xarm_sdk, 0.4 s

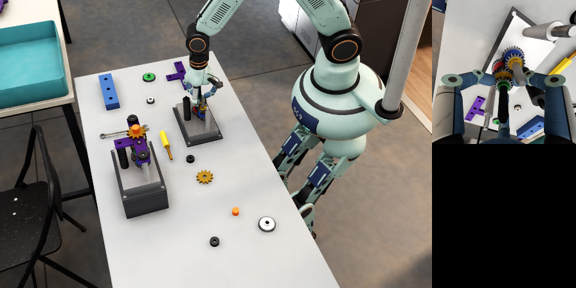R 385 -182 98, 0 0 -100, 98 -19 0, 30, tips 0 -24 131, 19 12 132, -20 11 132. Base. Camera 899 843 1147, -33 -58 -75, -87 49 1
arm.set_servo_cartesian([384.8, -181.7, 98.1, 179.8, 0.0, 79.1])
arm.set_gripper_position(181)
arm.move_thumb(0.0, -24.0, 131.2)
arm.move_index(19.0, 11.9, 131.6)
arm.move_middle(-19.8, 11.4, 131.8)
base.move(0.0, 0.0, 0.0)

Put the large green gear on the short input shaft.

arm.set_servo_cartesian([384.8, -181.7, 111.2, 179.8, 0.0, 79.1])
arm.set_gripper_position(201)
arm.move_thumb(0.0, -25.0, 132.2)
arm.move_index(21.1, 12.9, 132.6)
arm.move_middle(-21.3, 12.6, 132.9)
base.move(-0.1, 0.0, 0.0)
